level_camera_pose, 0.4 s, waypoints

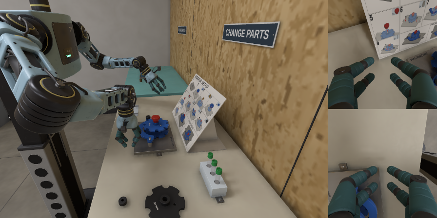R -154 442 590, 0 100 0, -100 0 -6, 18, tips 18 -17 131, 19 17 131, -19 18 131, -19 -17 131. L -20 362 1032, 62 77 -17, -26 0 -97, 31, tips 19 24 131, 19 -23 131, -19 -24 131, -19 23 131. Base. Camera 1378, -1 44 90, 100 1 0
R462610398500600500400500494018t500500500i500500500m500500500r500500500 L495590508562577483474500403031t500500500i500500500m500500500r500500500 B500500500

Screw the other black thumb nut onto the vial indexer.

R462610397500600500400500494018 Lt500499500 B513391501
